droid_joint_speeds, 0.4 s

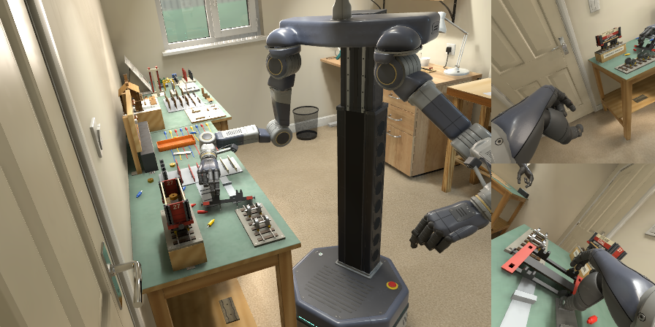R joints 88 14 -59 84 81 -79 -85, 456 -256 53, 37 39 -84, 56 63 54, 65, tips 15 7 125, 24 88 126, 6 87 125, -10 40 65, -21 39 59. L joints 80 54 -56 61 96 -89 -58, 451 448 141, 3 -40 -92, -83 51 -25, 18, tips 15 -24 124, 15 -69 125, 6 -43 74, -10 -40 66, -22 -39 60. Torso joints 614. Base. Camera 1193 668 719, -63 -65 -43, -67 73 -11

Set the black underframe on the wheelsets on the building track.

[-0.04, 0.00, 0.00, -0.06, 0.01, 0.05, -0.04, 0.27, 0.000, -0.003, -0.001, 0.000, 0.002, -0.002, 0.000, 0.004, 0.000, 0.000, 0.000, 0.000, 0.000, 0.000, 0.000, 0.00, 0.00, 0.00, 0.00, 0.00, 0.00, 0.00, 0.82, 0.000, 0.000, 0.000, 0.000, 0.000, 0.000, 0.000, 0.000, 0.000, 0.000, 0.000, 0.000, 0.000, 0.000, 0.000, 0.000, 0.000, 0.000, 0.000]
